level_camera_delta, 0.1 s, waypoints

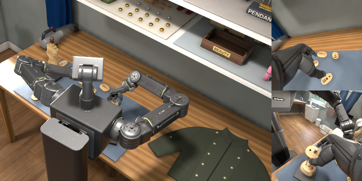R 27 1308 1222, -10 91 -41, -97 0 22, 26, tips 14 13 105, 12 65 105, 6 38 52, -8 36 47, -18 35 43. L -102 1429 1491, 44 90 -4, -11 1 -99, 38, tips 12 -5 104, 12 -74 105, 5 -36 62, -8 -34 56, -18 -32 50. Base. Camera 1596, 8 70 71, 99 -11 0

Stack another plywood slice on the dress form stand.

R500520500500500501485t501511499i501490498m500500500r500499500l500500500 L500500500500501500500t499501500i500500500m500500500r500500499l501499499 B500499501
